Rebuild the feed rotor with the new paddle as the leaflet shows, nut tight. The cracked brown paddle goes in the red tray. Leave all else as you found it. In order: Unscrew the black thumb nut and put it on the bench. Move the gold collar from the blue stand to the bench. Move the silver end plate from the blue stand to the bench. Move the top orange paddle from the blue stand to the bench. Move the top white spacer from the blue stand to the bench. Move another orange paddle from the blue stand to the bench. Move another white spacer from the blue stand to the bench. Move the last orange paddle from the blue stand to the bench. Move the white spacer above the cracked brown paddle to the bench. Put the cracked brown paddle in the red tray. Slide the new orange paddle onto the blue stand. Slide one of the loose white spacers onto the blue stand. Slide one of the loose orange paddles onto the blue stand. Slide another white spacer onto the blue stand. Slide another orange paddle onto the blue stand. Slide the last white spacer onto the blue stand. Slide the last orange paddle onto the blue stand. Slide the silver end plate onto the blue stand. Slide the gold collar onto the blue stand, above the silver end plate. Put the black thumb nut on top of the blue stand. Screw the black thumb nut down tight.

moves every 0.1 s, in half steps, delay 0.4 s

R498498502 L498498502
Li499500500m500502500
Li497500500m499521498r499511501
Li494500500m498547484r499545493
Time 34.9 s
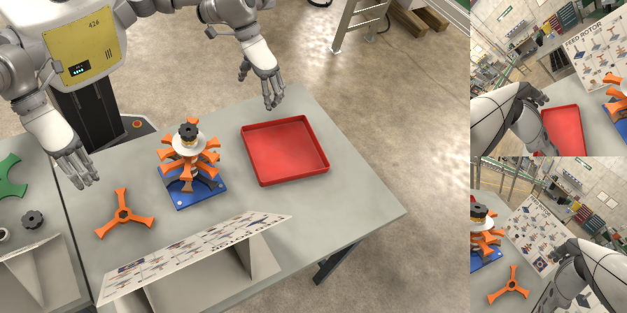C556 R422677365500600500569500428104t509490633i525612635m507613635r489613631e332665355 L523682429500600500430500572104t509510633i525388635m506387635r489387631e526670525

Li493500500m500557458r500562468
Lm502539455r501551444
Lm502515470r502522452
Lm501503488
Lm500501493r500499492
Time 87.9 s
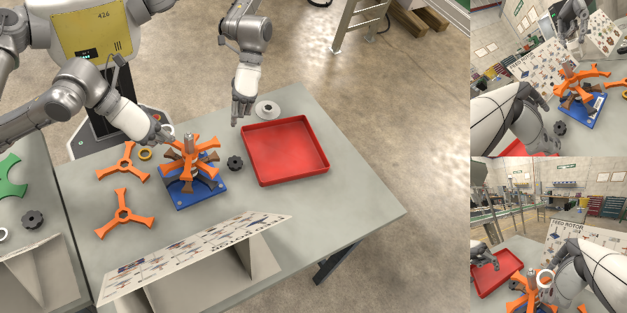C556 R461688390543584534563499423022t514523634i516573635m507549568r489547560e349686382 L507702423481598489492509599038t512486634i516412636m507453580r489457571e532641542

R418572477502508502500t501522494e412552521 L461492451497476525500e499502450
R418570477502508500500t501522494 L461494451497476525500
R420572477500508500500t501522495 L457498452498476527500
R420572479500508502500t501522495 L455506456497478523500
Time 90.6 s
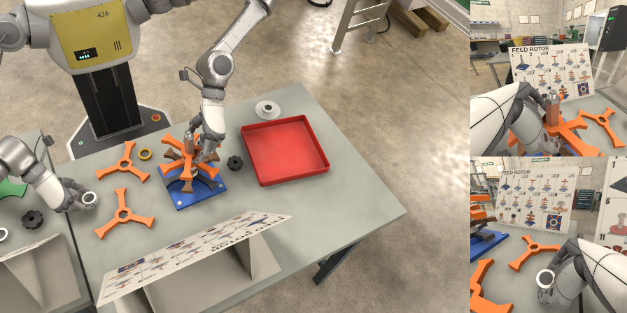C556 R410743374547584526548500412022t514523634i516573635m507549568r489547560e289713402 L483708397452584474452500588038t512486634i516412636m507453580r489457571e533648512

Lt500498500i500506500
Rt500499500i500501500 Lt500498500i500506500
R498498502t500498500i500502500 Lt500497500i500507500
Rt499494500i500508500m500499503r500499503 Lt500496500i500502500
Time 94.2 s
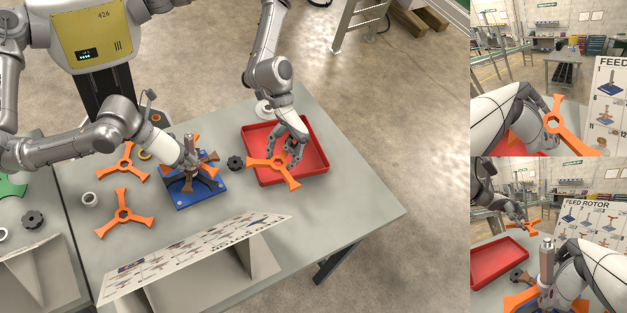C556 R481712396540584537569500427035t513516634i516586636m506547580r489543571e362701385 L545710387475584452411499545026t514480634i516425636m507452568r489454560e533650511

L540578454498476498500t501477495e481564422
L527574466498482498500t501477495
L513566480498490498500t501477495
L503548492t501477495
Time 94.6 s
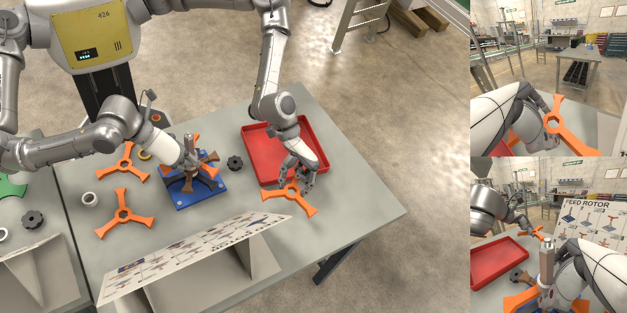C556 R481712396540584537569500427035t513516634i516586636m506547580r489543571e362701385 L558730374485584448404499527026t514480634i516425636m507452568r489454560e532661496

L496528499t501478495
L494512501t501478495
Lt501477495i503522494
Lt501478495
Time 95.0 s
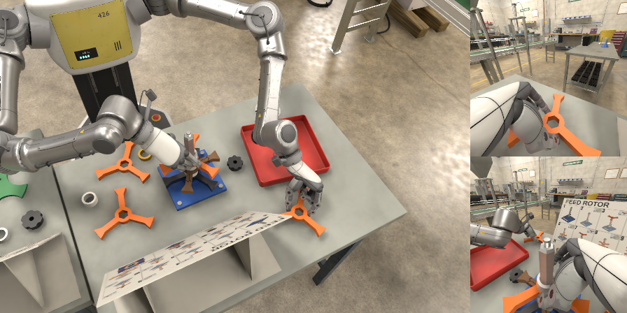C556 R481712396540584537569500427035t513516634i516586636m506547580r489543571e362701385 L561743370488584447402499520026t514480634i516425636m507452568r489454560e530672488

Lt501478495
Lt501478495
Lt501478495
R496498501 Lt501478495
Lt501478495
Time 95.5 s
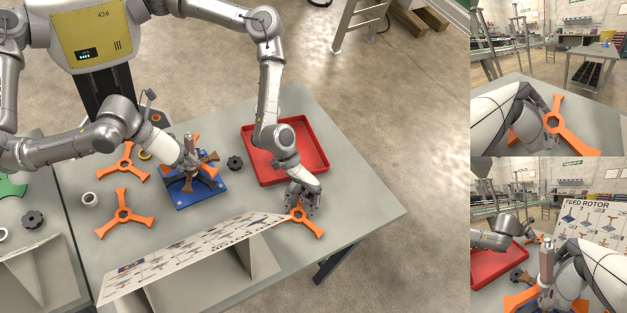C556 R481712396540584537569500427035t513516634i516586636m506547580r489543571e362701385 L561743370488584446402500520025t514480634i516425636m507452568r489454560e530674488

Lt501478495
Lt501478495
Lt501478495
Lt501478495
R498500500t500502500i500496500 Lt501488498i502513497
Rt500504500i500495500 Lt500499500i500501500
R496500501i500494500 L496500501t500501500i500499500
Rt500503500i500494500
Rt500503500i500493500 Lt500501500i500501500
Rt501503500i500493500 Lt500502500i500501500
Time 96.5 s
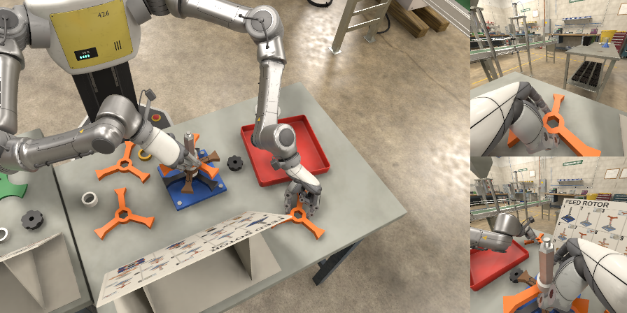C556 R481713396540584537569500427033t513517634i516584636m506547580r489543571e362702385 L561743370488584446402500520026t514480634i516424636m507452568r489454560e530674488

Rt501504500i500493500 Lt499506500i500497500
Rt501504500i500498499 Lt498510500i500490499m500501505r500502505
Rt500504499i500494498 L497490508t498512500i500489499m500501506r501503507
Rt501512497i502486496m500500498r500500498 L499468520t498510500i500494499m500500507r501502507
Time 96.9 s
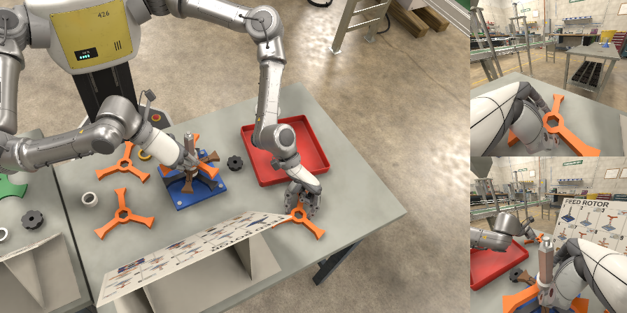C556 R481713396540584537569500427024t514521634i516576636m507547580r489543571e362702385 L561743370489584446402500520028t514481634i516421636m507452568r489454560e530674488

R498498502t501520495i503478494m500500496r500500497 L492450529503508495500t499503500i500499500m499500506r500500506
Rt501522495i503478493r500500497 L477444534507520493500t500496500i500501500m499500505e507450531
Rt502521495m500500497r500500497 L462448528507530491500t501494500
Rt501521495m500500497r500500497 L454460517508534489500t501495500m500500502r500500501
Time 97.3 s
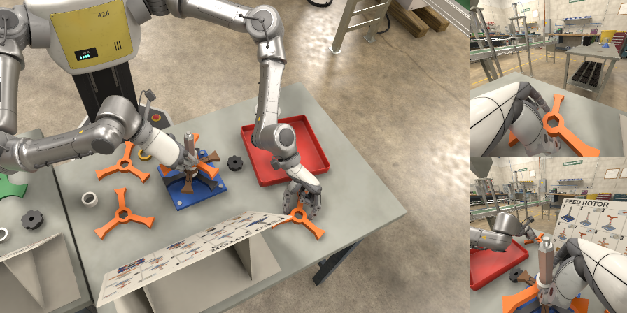C556 R481713396540584537569500427022t514522634i516574635m507547579r489543570e362702385 L561741372489584446402500520044t512492634i516411635m507453574r490457567e531672490

R498486500t501521495m500500497r500500497 L453470511508534489500
R496464501t501521495m500500497r500501497 L453474509508534489500
R496442503t501521495m500500497r500501497 L453474509508534489500
R496428503t501521495m500500497r500501497 L451474509510536488500e490466499
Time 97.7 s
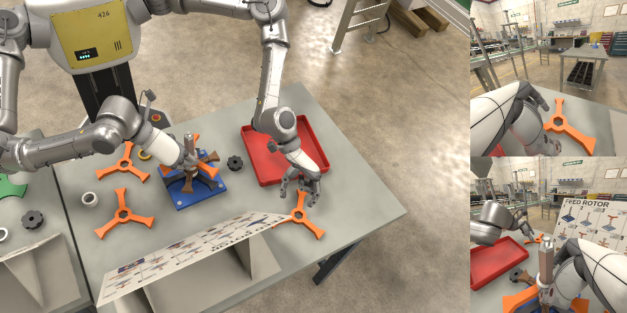C556 R481713396540584537569500427021t514523634i516573635m507547575r489543566e362702385 L555731378485587453408505539039t512488634i516412635m506453580r489456571e533662498

R496422503t501521495m500500497 L451474509510534488500e485458496
R496422501t501521495m500501497r500501498 L451472509508534489500
R496424501t501521495 L451474509508534489500
R496422503t501521495m500501499r500502499 L451476509508534489500
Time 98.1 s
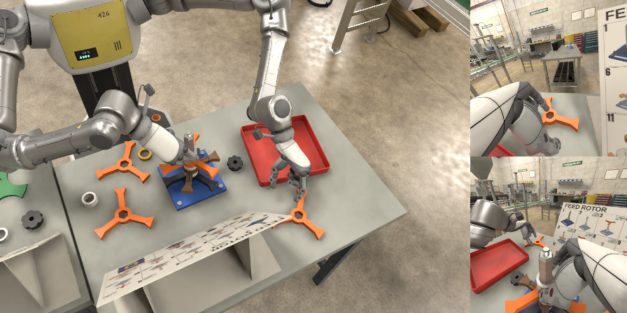C556 R481704396540584537569500427021t514523634i516573635m507547571r489544563e364695385 L546727380483591462419509558038t513487634i516412635m506453580r489456571e532656500

R495430511t501521495 L451474509509534491500
R492446531500504500500t501521495i504479494e515472504 L449474509509534491500e486476488
R486474555500506500500t501521495 L449474509508534489500e480468489
R481512578500508500500t501521495 L449476511509536491500e476462485
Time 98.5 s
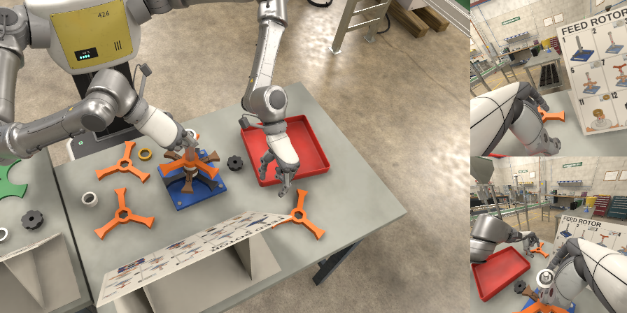C556 R481688396540584537569500427022t514523634i516573635m507548568r489546560e367684385 L536722382483595472438512578038t513487634i516412635m506453580r489456571e529647501

R474542583500510500500t501521495 L449476509509536493500e475464483
R468566571500510500500t501521495 L449478509509536493500
R464580556500510500500t501521495 L449478509509536495500
R460588542500510502500t501521495 L447478510510536497500
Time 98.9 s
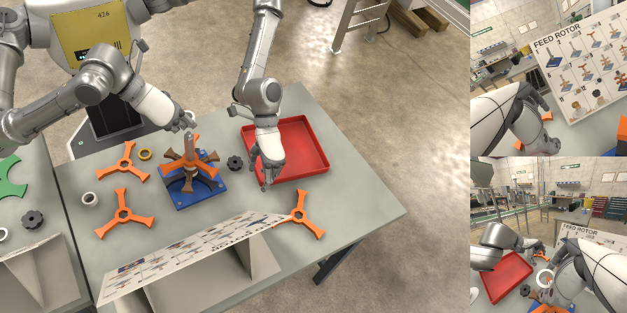C556 R479680407541584535566500424022t514523634i518573635m507548568r489547560e368680385 L524716384485597484464510593038t513487634i516412635m506453580r489456571e526640501

R458592532500510502500t501521495 L447480510510536499500
R460594528500510500500t501521495e472562500 L447482512508536503500
R459594524500510500500t501521495e470568502 L449482511509534507500
R459594522500510502500t501521495 L453484509510532511500
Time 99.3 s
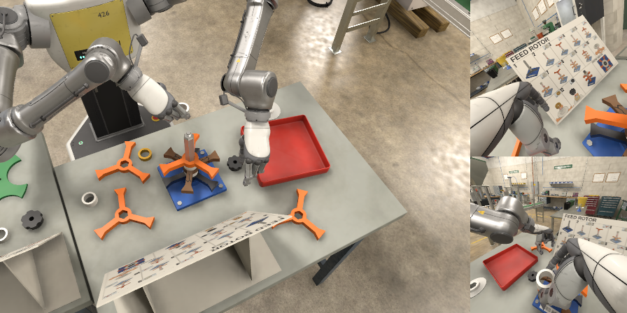C556 R473695418544584532560499420022t514523634i518573635m507548568r489547560e364688384 L515712386485599492487506599038t513487634i516412635m506453580r489456571e523636500

R458596520500510502500t502521495 L457488508508532515500
R462592518500508502500t502521495 L463494507509528519500
R470586516500506502500t502521495 L467498507509524523500
R481576511500504500500t502521495 L471500506510522525500
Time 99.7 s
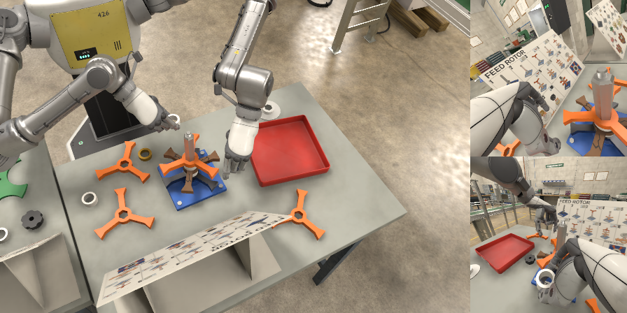C556 R463718424547584528552499415022t514523634i518573635m507548568r489547560e357701384 L503708389481598504516499599038t513486634i516412635m506453580r489456571e525640498

R489560508500502500500t502521495 L471502506510522527500
R494538503t502521495 L469506509510522527500e497546462
R498520500t502521495 L465516511509520523500e497550466
Rt502521495 L462528514507518519500e502560473
